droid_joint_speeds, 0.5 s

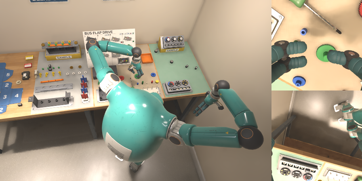R joints 2 132 20 126 -49 75 62, 290 -300 246, 0 0 -100, -93 36 0, 126, tips 0 -75 146, 12 74 147, -12 74 147. L joints 66 82 -57 129 -87 83 142, 340 255 90, -2 -8 -100, 17 98 -8, 27, tips 0 23 130, 12 -21 131, -12 -21 130. Torso joints 485. Base. Camera -443 -192 1217, 49 26 -83, 58 -81 8

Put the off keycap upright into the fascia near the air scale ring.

[0.00, 0.00, 0.00, 0.00, 0.00, 0.00, 0.00, 0.00, 0.000, 0.000, 0.000, 0.000, 0.000, 0.000, 0.000, 0.000, 0.000, -0.36, 0.76, 0.00, 0.01, 0.25, -0.47, -0.35, 0.79, 0.000, 0.000, 0.000, 0.000, 0.000, 0.000, 0.000, 0.000, 0.000, 0.000, 0.000, 0.000, 0.000]
